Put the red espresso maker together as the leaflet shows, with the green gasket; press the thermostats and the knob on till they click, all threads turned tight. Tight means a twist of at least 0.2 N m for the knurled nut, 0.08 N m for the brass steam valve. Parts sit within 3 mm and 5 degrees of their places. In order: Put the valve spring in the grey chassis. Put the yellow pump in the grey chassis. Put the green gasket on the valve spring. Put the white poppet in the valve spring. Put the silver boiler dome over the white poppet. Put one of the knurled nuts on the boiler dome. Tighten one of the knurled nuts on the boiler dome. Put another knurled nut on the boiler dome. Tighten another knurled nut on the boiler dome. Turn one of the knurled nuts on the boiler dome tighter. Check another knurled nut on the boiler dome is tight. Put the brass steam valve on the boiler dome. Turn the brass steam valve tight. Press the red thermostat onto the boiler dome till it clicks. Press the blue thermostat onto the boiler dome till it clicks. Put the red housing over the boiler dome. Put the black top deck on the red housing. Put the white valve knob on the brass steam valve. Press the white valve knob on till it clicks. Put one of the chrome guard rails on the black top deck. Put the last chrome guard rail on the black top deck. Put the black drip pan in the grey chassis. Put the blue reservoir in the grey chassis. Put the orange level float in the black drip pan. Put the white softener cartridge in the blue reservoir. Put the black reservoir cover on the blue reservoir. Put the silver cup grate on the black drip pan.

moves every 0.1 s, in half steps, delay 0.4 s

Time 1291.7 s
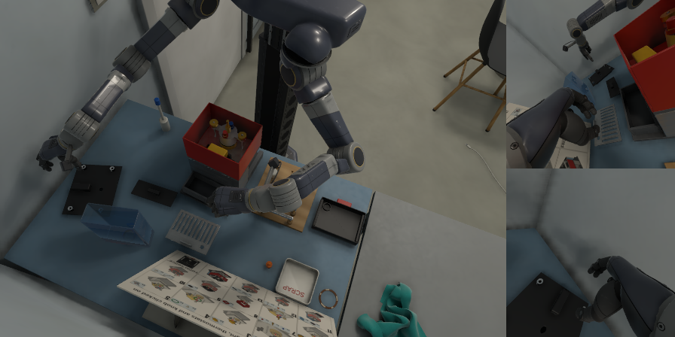C561 R363738378491600501400491505072t515503624i524590625m506590625r490540566l479539559e414697453 L488723343474597505595526484020t515470624i523436625m506436626r490460566l479461559e580712377

R501512502
R500502504
hold
hold
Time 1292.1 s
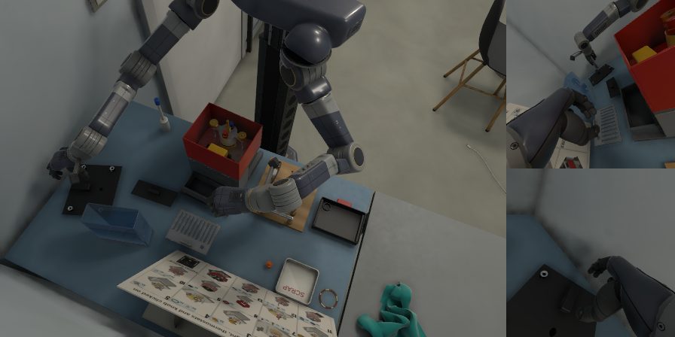C561 R363748378491600500401491505072t515503624i524590625m506590625r490540566l479539559e417700453 L488723343474597505595526484020t515470624i523436625m506436626r490460566l479461559e580712377

hold
R508508493499498498500
R513518486
R513528483500498500500
R511534487500498500500
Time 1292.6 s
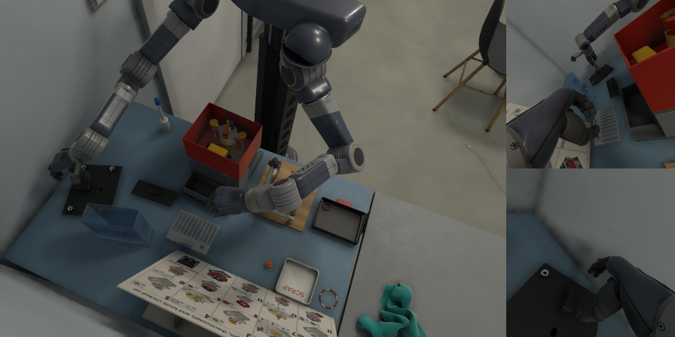C561 R363749378491600500401491505072t515503624i524590625m506590625r490540566l479539559e417700453 L488723343474597505595526484020t515470624i523436625m506436626r490460566l479461559e580712377

R508532493
R503524501
R502512503
hold
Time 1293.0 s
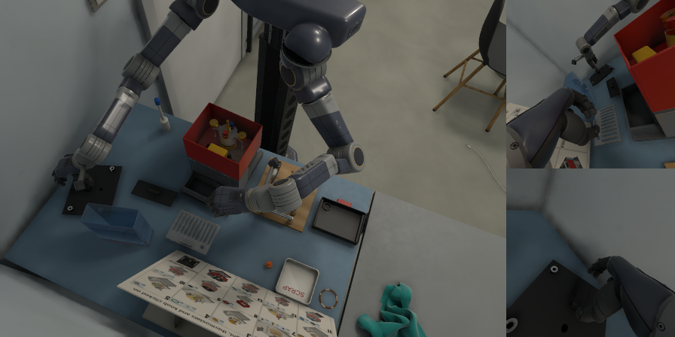C561 R365755374492600500400492504072t515503624i524590625m506590625r490540566l479539559e420700449 L488723343474597505595526484020t515470624i523436625m506436626r490460566l479461559e580712377

hold
hold
hold
Rt500505500i500494500m500495500
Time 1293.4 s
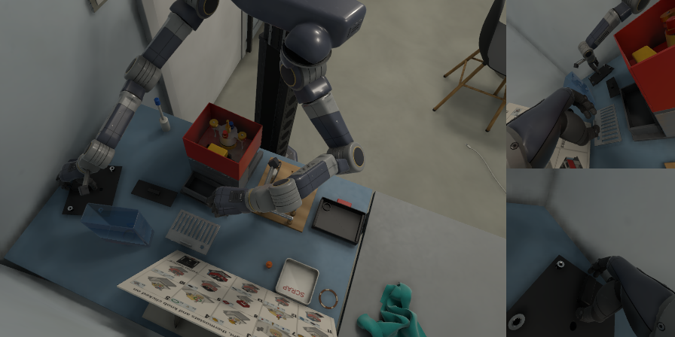C561 R366758374492600500400492504072t515503624i524590625m506590625r490540566l479539559e421701448 L488723343474597505595526484020t515470624i523436625m506436626r490460566l479461559e580712377

hold
Rt500505500i500494500m500495500
Rt500504500i500495500m500495500
Rt500504500i500495500m500495500
Rt500504500i499500500m500495500
Rt500505500i499498500m500498500
Rt501516499i499492500m500494499r500500498l500500498
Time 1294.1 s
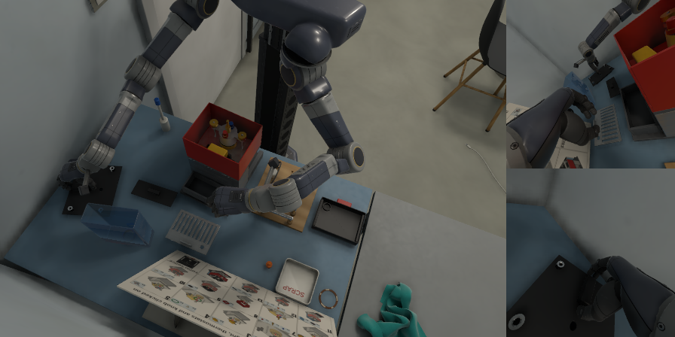C561 R366758374492600500400492504061t515509624i524584625m506585625r490540566l479539559e421701449 L488723343474597505595526484020t515470624i523436625m506436626r490460566l479461559e580712377

Rt502526496i499486499m500488497r500500497
Rt502529495i499485499m499486497l501500497
Rt502530494i499484498m499485496r500500497
Rr500500497l501501497
Rr500500497
Ri499484498m500485497r500500497l500500498
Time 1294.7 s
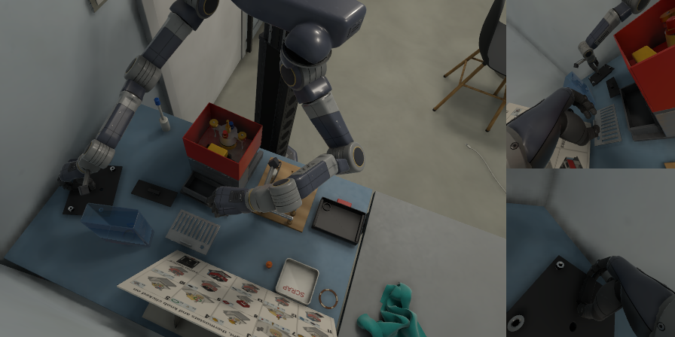C561 R366758374492600500400492504056t515511624i524582626m506582625r490540563l479539557e421701449 L488723343474597505595526484020t515470624i523436625m506436626r490460566l479461559e580712377

Rr500500497l500500498
R505486504500496500500
R514466508500490500500e481504523
R532446512500482500500r500501498l500501498
R554432518500472500500
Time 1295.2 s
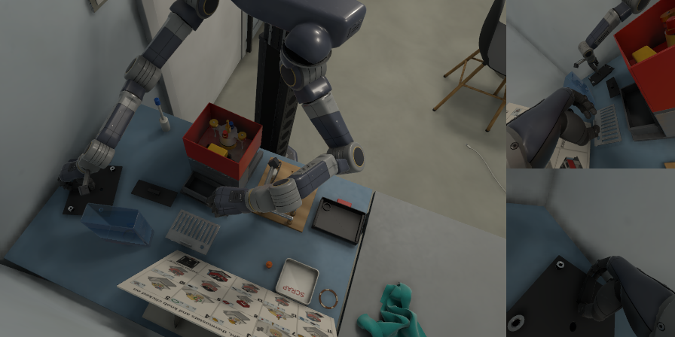C561 R366758374492600500400492504056t515511624i524582626m506582625r490540560l479540554e421701449 L488723343474597505595526484020t515470624i523436625m506436626r490460566l479461559e580712377

R568428523500466500500
R574428525502462499500r499501499l500501499
R577428525502462499500
R576428524499462498500e487508533
